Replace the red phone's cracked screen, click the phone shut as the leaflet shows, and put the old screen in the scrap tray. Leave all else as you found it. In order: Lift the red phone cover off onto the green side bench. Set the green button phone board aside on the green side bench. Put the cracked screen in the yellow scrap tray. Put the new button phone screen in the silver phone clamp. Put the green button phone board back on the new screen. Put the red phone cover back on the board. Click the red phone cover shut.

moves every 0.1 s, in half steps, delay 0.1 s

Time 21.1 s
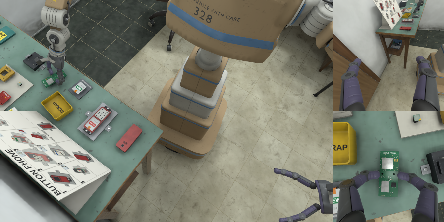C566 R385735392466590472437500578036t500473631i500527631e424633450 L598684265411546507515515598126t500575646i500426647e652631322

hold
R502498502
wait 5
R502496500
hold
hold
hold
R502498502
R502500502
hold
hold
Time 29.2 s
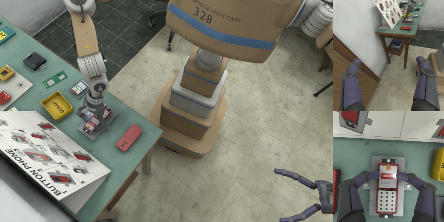C566 R434730335474590464419500558033t500474630i500524630e438636404 L598684265411545507515515598126t500575646i500426647e652631323

R493452507500504500500
R478450515498512502500
R458462523498524504500
R445478531498532504500
R438488534497536504500
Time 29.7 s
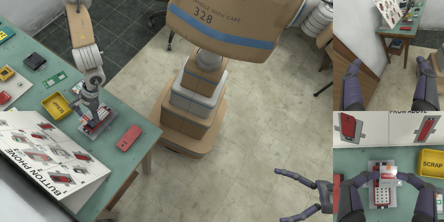C566 R428720339469589467426499568033t500474630i500524631e436631407 L598684265411545507515515598126t500575646i500426647e652631323

R438496536497536504500
R438498536497536506500
R438498534497536506500
R439498531497536506500
R440498533499536506500
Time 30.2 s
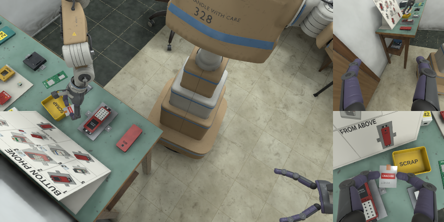C566 R412720347456586476452499588033t500474630i500524631e434631410 L598684265411545507515515598126t500575646i500426647e652631323

R440498533499536506500
R438498536497536506500
R440496533497536506500
R451502528497528504500
R470512518498518502500
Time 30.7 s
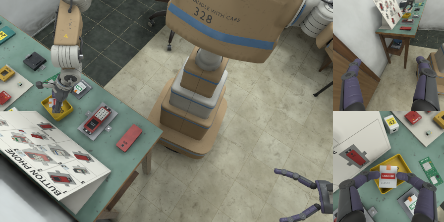C566 R396720355446584490482500598033t500474630i500524631e434633410 L598684265411545507515515598126t500575646i500426647e652631323

R485514510
R497506504500502502500
hold
hold
hold
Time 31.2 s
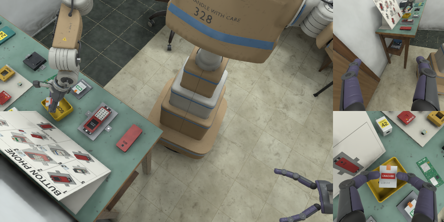C566 R393722357445583493487500599033t500474630i500524631e435635409 L598684265411545507515515598126t500575646i500426647e652631323

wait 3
R502504502500502500500
R502514502
R502526502
R502534502498500500500
R502532504
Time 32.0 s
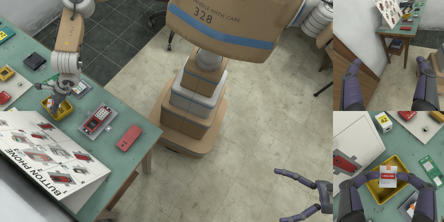C566 R393726357445583494488500599033t500474630i500524631e437638407 L598684265411545507515515598126t500575646i500426647e652631323

R502526504
R500518502
R500512502
hold
hold
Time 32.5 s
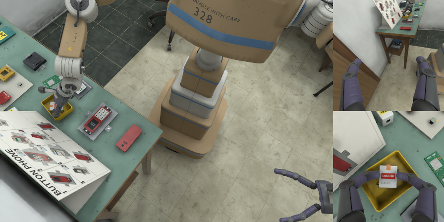C566 R393732357445583493488500599033t500474630i500524631e438642406 L598684265411545507515515598126t500575646i500426647e652631323

hold
Rt500504499i500494498
Rt500499500i500499500
Rt500498500i500502500
R500498504t500495500i500505500
Rt500495500i500507500
hold
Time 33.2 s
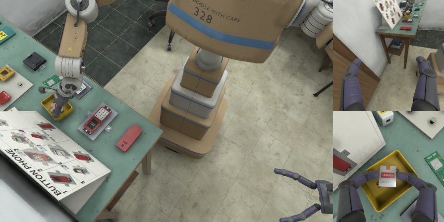C566 R393732357445583493488500599037t500472630i500526631e438642406 L598684265411545507515515598126t500575646i500426647e652631323

hold
hold
R500492502
R500480504
R505464507500498500500
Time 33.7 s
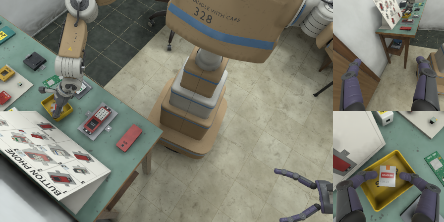C566 R393732357445583493488500599045t500468630i500531631e438642406 L598684265411545507515515598126t500575646i500426647e652631323

R510446513502492498500
R517446522502484496500
R524464531503474496500
R529482539503470494500
R531492539503468494500e474480555
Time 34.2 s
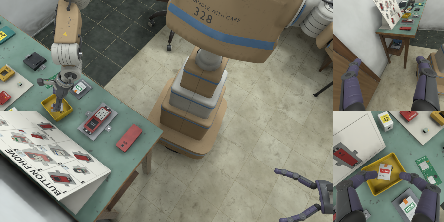C566 R396722360447584488477499597045t500468630i500531631e431634415 L598684265411545507515515598126t500575646i500426647e652631323

R531498539503468494500e478480553
R531498539503468494500e482484552
R531498541503468492500e483492560
R531498539503468492500
R531498537503468494500
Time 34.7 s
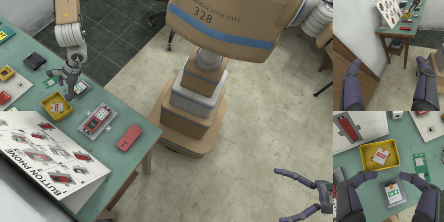C566 R405721370457587477450499587045t500468630i500531631e425629431 L598684265411545507515515598126t500575646i500426647e652631322

R531498537503466494500
R531500537503468494500
R529506537503470494500
R523514527501476494500
R512520515
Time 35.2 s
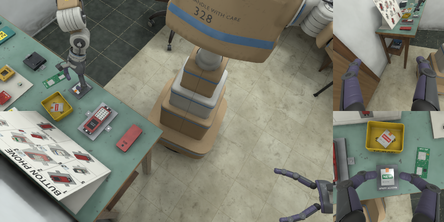C566 R413722378470590469428499569045t500468630i500531631e423629446 L598684265411545507515515598126t500575646i500426647e652631322

R503516506500496500500
R500508502
R500500502
hold
hold
